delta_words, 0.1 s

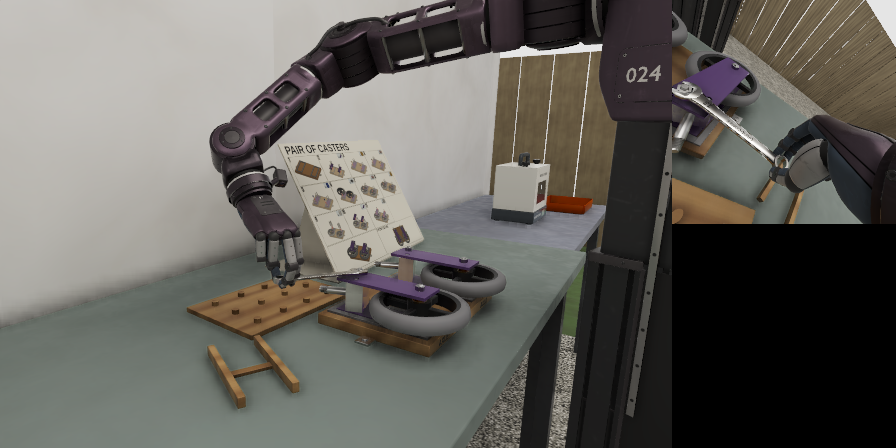R -74 209 624, 3 100 -3, 65 -4 -76, 12, tips 13 27 104, 20 51 105, 5 52 105, -8 36 47, -18 36 43. Base. Camera 307, 0 21 98, 100 -1 0

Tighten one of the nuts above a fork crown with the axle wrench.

R left 6 down 1 away 8 tipaway 1 cw 3 close 12t503516494i499490497m500490496r500499500l500500500 B500500500
